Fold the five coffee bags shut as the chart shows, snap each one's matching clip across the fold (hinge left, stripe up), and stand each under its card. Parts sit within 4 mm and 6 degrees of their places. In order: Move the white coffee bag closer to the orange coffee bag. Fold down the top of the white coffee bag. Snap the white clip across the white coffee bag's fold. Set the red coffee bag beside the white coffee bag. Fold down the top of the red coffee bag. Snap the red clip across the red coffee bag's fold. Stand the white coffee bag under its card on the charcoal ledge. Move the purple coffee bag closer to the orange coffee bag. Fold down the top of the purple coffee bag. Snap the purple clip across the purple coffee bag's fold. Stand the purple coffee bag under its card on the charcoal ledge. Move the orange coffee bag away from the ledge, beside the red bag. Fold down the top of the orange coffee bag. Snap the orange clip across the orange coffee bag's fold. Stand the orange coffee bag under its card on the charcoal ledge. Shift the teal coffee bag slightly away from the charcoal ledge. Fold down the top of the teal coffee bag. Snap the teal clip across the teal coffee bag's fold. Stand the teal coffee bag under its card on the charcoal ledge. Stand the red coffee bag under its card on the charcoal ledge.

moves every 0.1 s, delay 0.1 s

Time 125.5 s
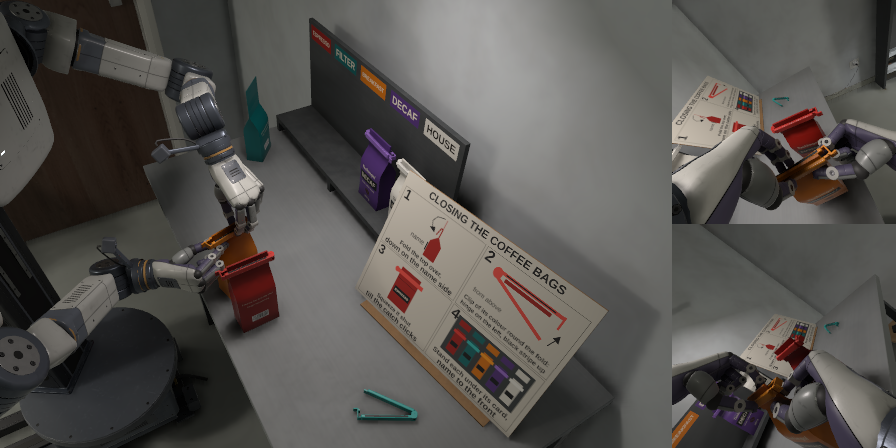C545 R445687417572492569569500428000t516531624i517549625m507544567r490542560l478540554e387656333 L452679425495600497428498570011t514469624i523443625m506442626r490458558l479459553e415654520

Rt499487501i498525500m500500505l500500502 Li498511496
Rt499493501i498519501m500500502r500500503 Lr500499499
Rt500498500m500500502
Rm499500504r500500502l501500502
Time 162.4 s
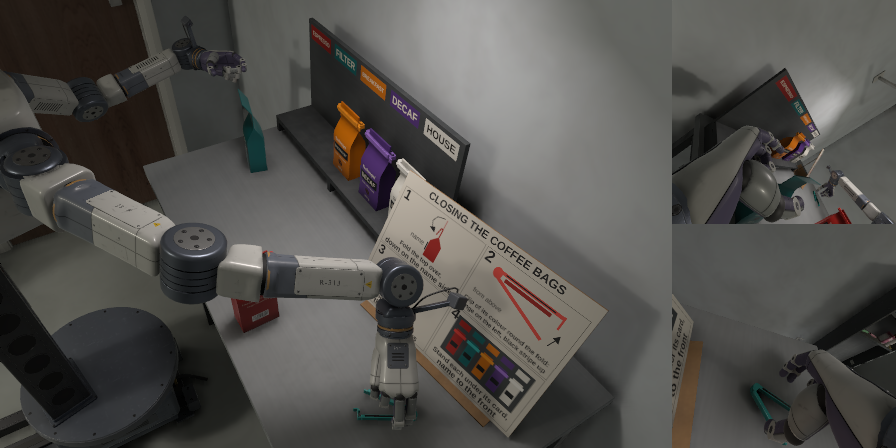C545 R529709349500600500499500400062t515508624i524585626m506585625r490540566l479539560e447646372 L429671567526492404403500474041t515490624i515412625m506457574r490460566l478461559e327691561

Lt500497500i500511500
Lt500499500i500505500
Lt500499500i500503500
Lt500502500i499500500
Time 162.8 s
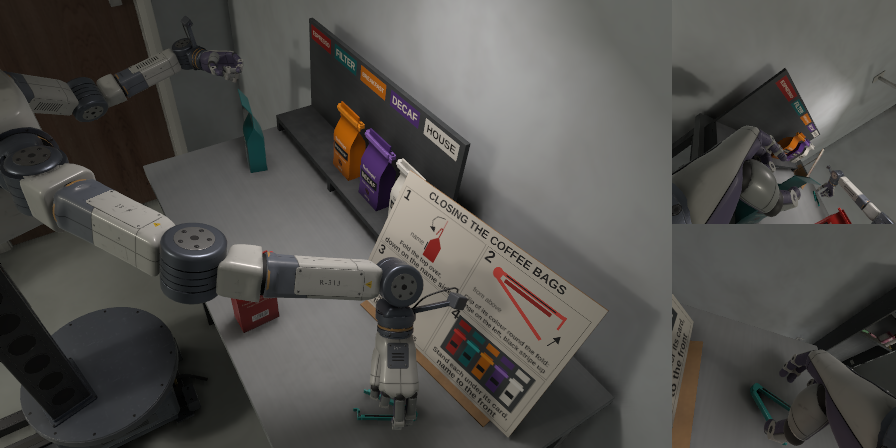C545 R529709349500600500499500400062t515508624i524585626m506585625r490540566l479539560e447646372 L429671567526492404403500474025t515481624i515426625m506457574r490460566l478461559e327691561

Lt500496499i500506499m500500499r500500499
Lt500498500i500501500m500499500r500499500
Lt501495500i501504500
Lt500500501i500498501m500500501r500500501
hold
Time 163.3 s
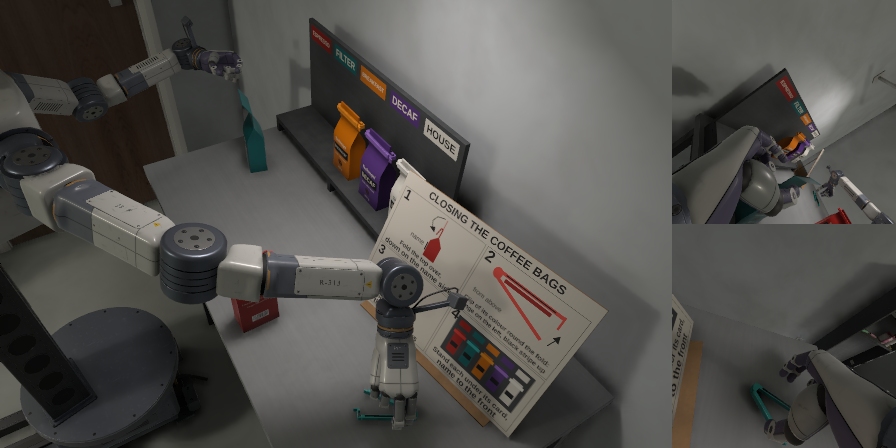C545 R529709349500600500499500400062t515508624i524585626m506585625r490540566l479539560e447646372 L429671567526492404403500474020t515478624i516429625m506456574r490459566l478461559e327691561

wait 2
L501499499
L509496492500501500500
L519492483
L531488472
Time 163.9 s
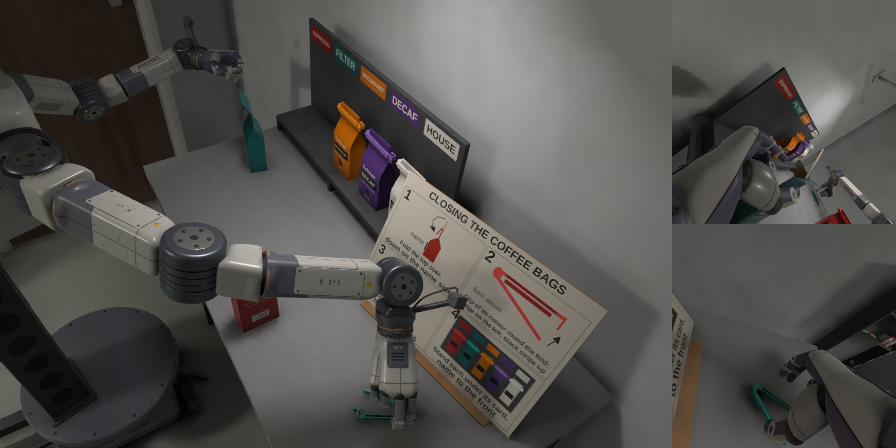C545 R529709349500600500499500400062t515508624i524585626m506585625r490540566l479539560e447646372 L431670565525492404403500475022t515479625i515428626m506457575r490460566l478461559e328690560

L537486465
L536487463
L530492466500500500500e519497490
L521501469e511502491
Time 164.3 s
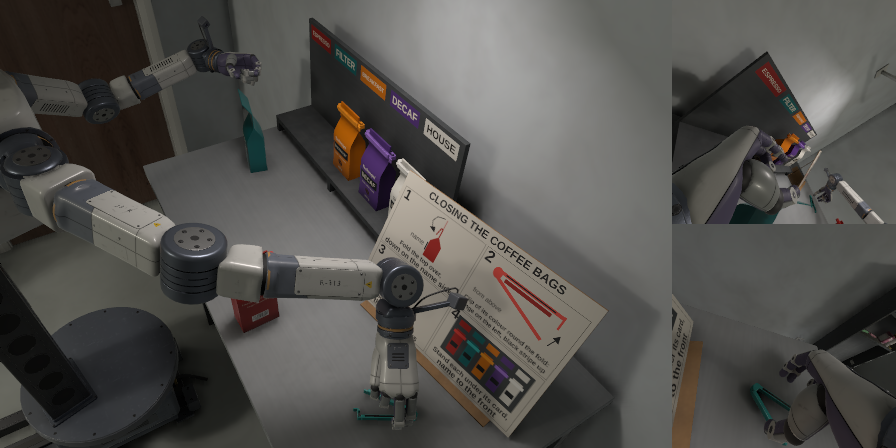C545 R529710349500600500499500400062t515508624i524585626m506585625r490540566l479539560e447646372 L445665551525492403403500475022t515479625i515428626m506457575r490460566l478461559e337689556

L511509472
L502514479
L496515488
L492516494
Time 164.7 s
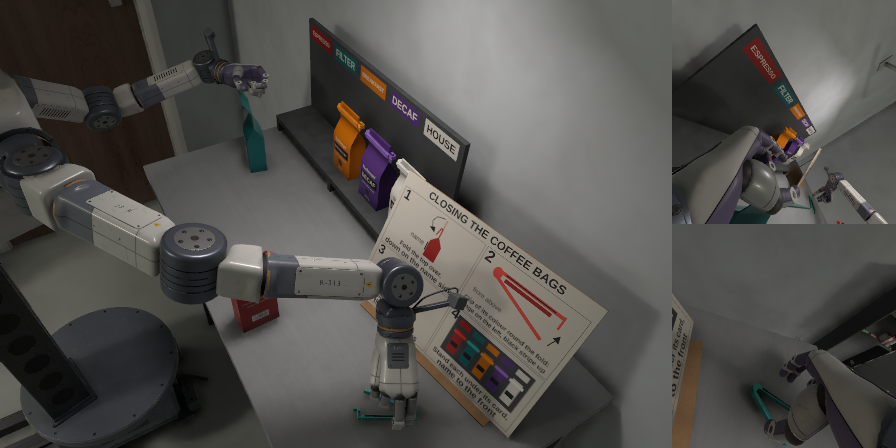C545 R529709349500600500499500400062t515508624i524585626m506585625r490540566l479539560e447646372 L449669541525492404403500475022t515479625i515428626m506457575r490460566l478461559e339692552

L490518497
L492518498
L495519499
L498519499t500500499
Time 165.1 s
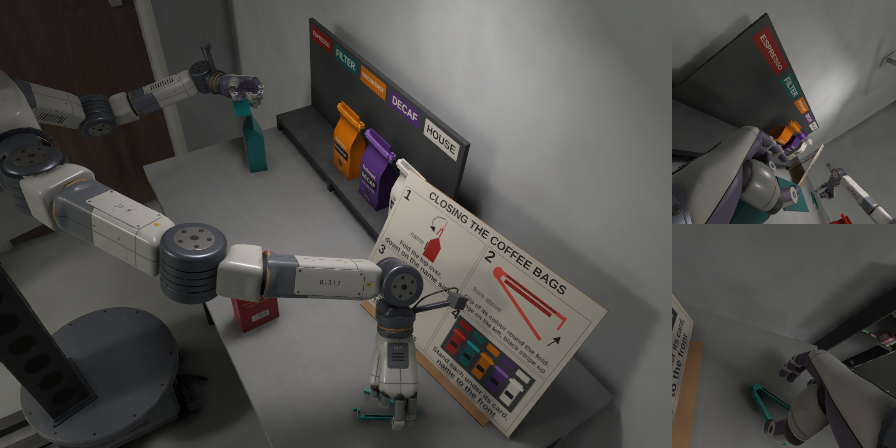C545 R529709349500600500499500400062t515508624i524585626m506585625r490540566l479539560e447646372 L446676539525492404403500475022t515479625i515428626m506457575r490460566l478461559e335697550

L501519500
L502512500
Lt499500500
L500501501
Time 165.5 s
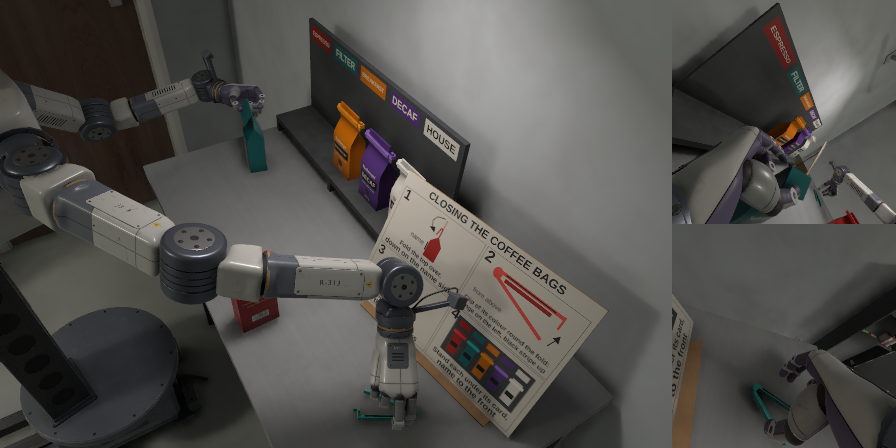C545 R529709349500600500499500400062t515508624i524585626m506585625r490540566l479539560e447646372 L446682539525491404403500475022t516479624i515428626m506457575r490460566l478461559e335699548

hold
R500501500t500505500i500496500m500495500 Lt499501500i500506499
R500509500500501499500 L497501499
R500518500500502499500t500505500i500495500m500495500 L494502498500499500500
R500522500t500505500i500495500m500495500 L494502498i500504500
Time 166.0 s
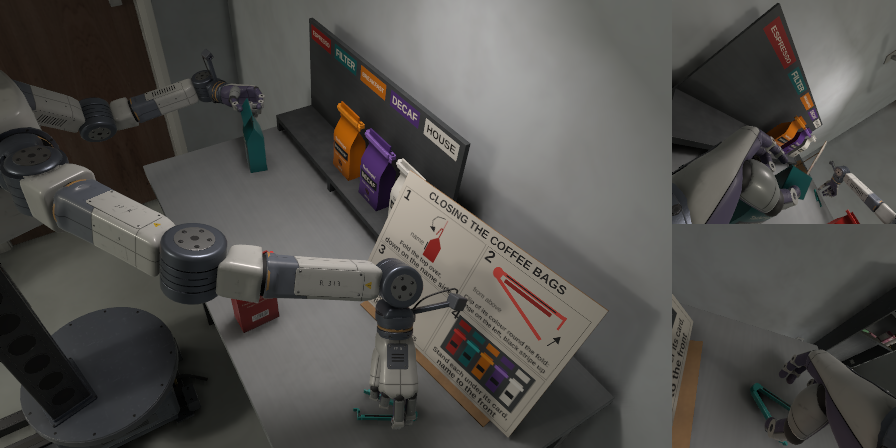C545 R529711349500600500498500400055t515511624i524583626m506581625r490540566l479539560e447646373 L445683539525492404403500475021t515480624i516432625m506457574r490460566l478461559e335699548

R500521500i500495500m500495500 L497502499
R500516499t500504500i500495500m500495500 Li500503500
R500510500t500504500i500495500m500495500 Li500504500
R500504500t500504500i500494500m500495500 L501501500
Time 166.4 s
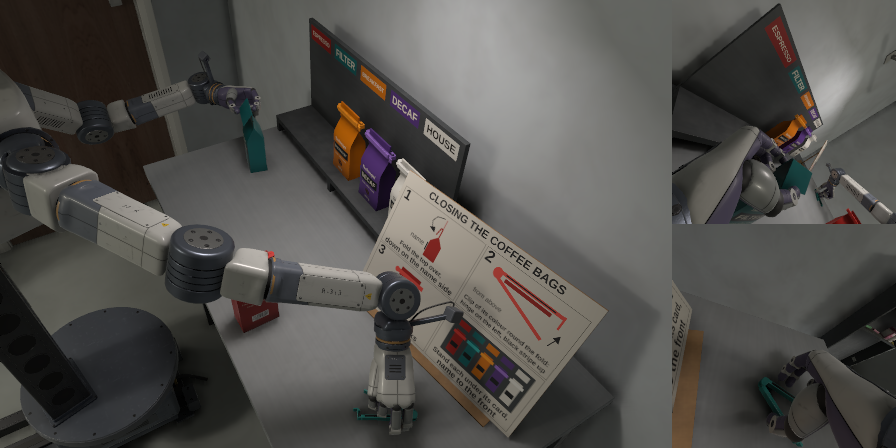C545 R529719349500600500497500400045t515516624i524577626m506576625r490540566l479539560e448649375 L444684539526492404403500474019t515480624i516435625m506457574r490460566l478461559e333701548

R500501500t500504500i500494500m500495500 L502501501i500504500
Rt500504500i500494500m500495500 L503501501i500504500
Rt500504500i500494500m500495500 L504500501i500504500
Rt500504500i500494500m500495500 L504500501i500504500
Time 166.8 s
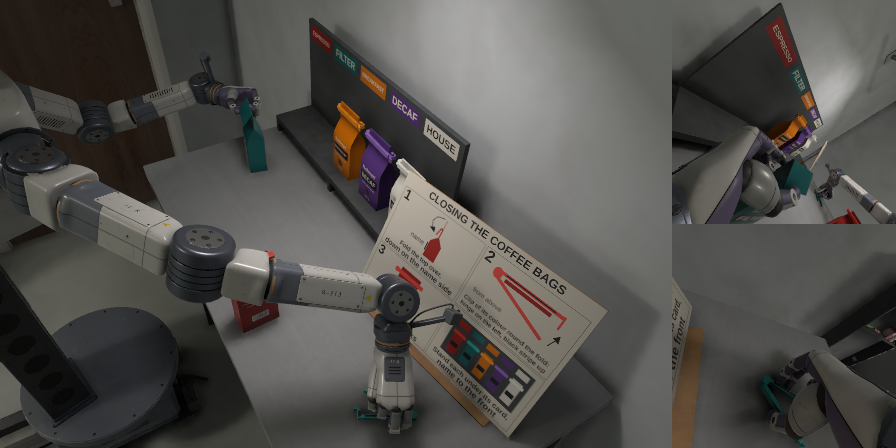C545 R529720349501600500497500400034t515520624i524570626m506569625r490540566l479539560e448650376 L444684539526491404403500474017t515481624i516440625m506457574r490460566l478461559e334700547

Rt500505500i500494500m500495500 L504501501i500504500
Rt500505500i500493500m500495500 L503501501i500504500
Rt500505500i500493499m500495500 L503500501i500505500
Rt500505500i500492499m500495500 Li501505500
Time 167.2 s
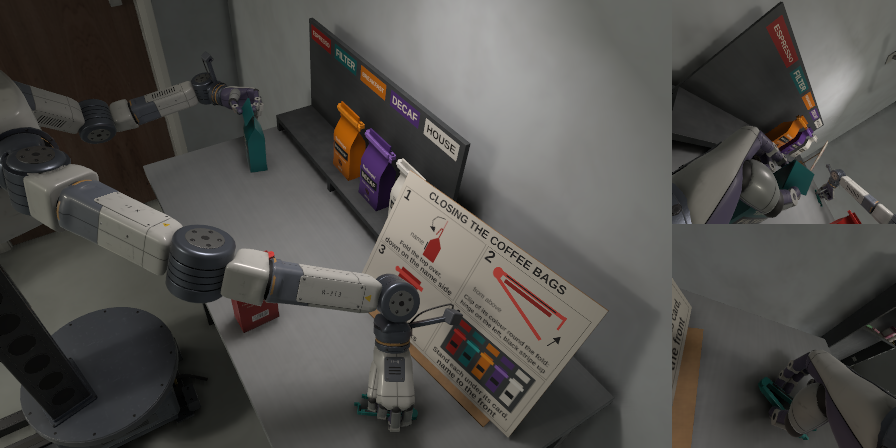C545 R529720349501600500497500400024t515525625i524564626m506563625r490540566l479539560e448650376 L446684539526491404403500474015t515481624i516445626m506457574r490460566l478461559e335699547

Rt500505500i500493500m500495500 L502501500t500494500i500503499m500500499r500500499
Rt500501500i499500500m500495500 L502501500i501502498m500500497r500500497l501500498
Rt500504499i499498499m500498499 Lt501491499i501504498
Rt501508498i499497498m500498498r500500498l500500498 Lt501492499i501504499m500500497r500500497l501500497
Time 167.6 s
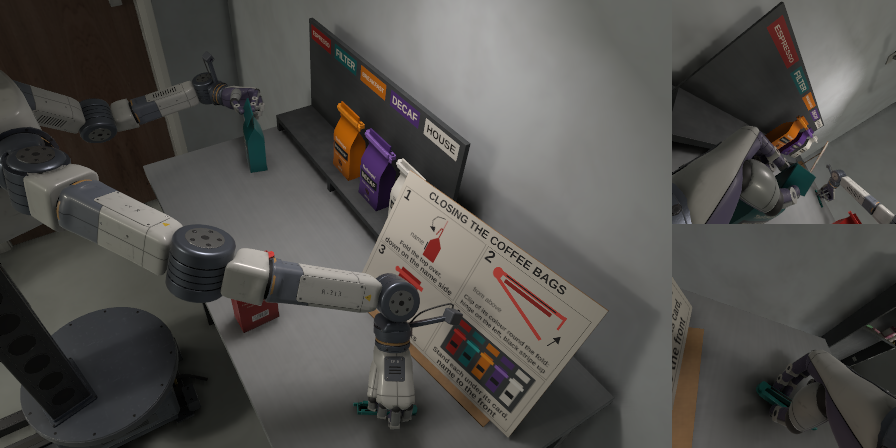C545 R529720349501600500497500400016t515527625i524558626m506558626r490540566l479539560e448650376 L446684539526491404403500474010t515478624i517450625m506457573r490460565l479461559e336699547

Rr500500497 Lt500494499m500500497r500500497
Rt501509498i499496499m500497499l501500497 Lt500497500r500499498l500499498
Rr500500497 Lt500498500i500503499m500500498r500499498
Rr500500497l500500498 Lt500495500i500504498
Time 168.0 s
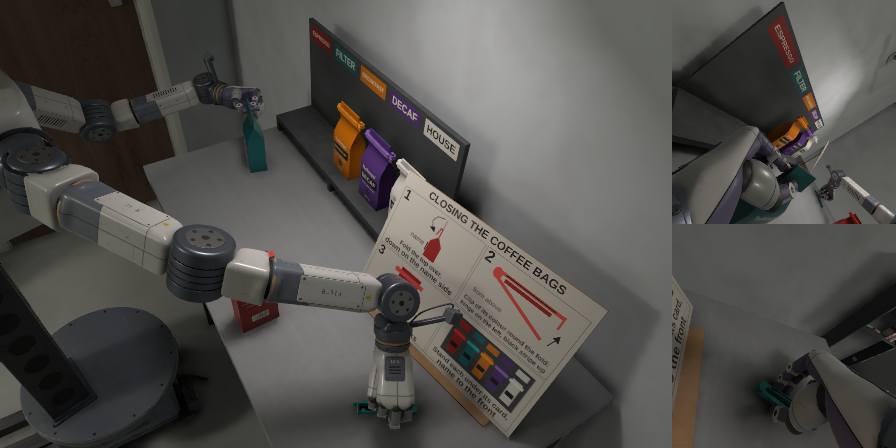C545 R529720349501600500497500400015t515528625i524558625m506559625r490540563l479539557e448650376 L446684539526491404403500474003t515473624i518452625m506457569r490460562l479460556e336699547

Rl500500498 Li500505498
hold
Rr500501498l500501498 Li501504499
hold
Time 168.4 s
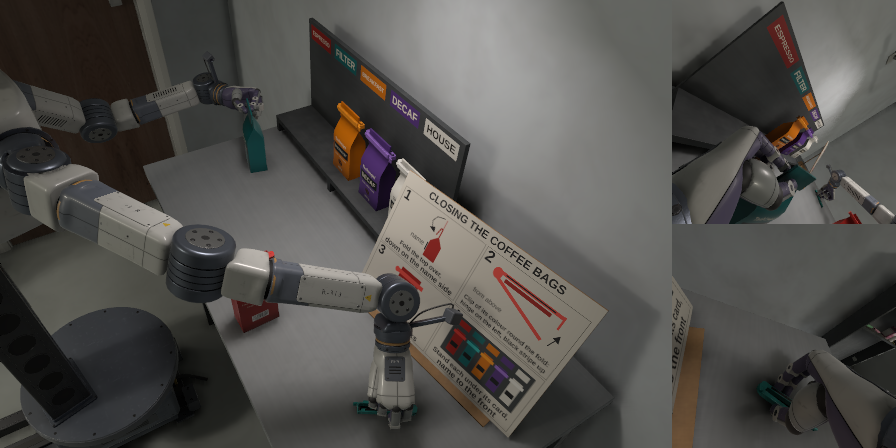C545 R529720349501600500497500400015t515528625i523558626m506558626r490540561l479539555e448650376 L447684539526491404403500474000t515470624i517453624m506457568r490459561l479460555e336699547

R500500499 Lt501496499
R500491499 Lt501495499
R500479500
R497472506500498501500 L499501500
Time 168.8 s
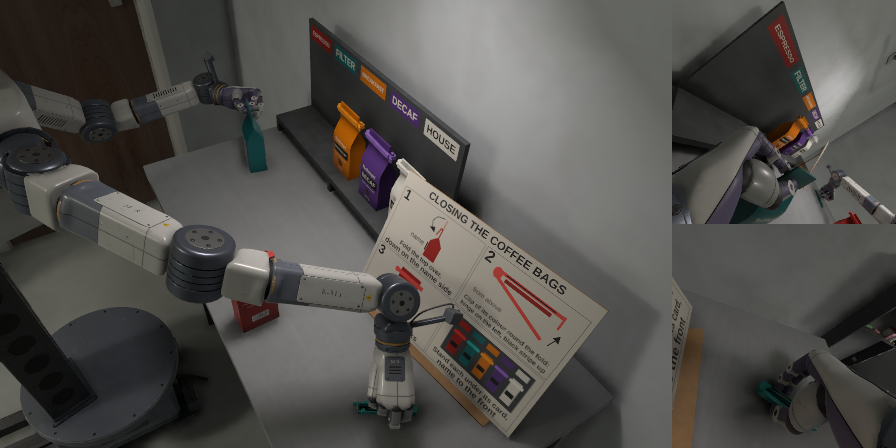C545 R529719349500600500497500400015t515528624i523558626m506558626r490541559l478540554e448649375 L447684539526491404403500474000t515470624i518455624m506457568r490459561l479460555e336699547

R495472516501495501500 L499503500
R490478531501491501500 L500504500
R485484545501488501500 L500506500
R482487553501485500500 L500507500
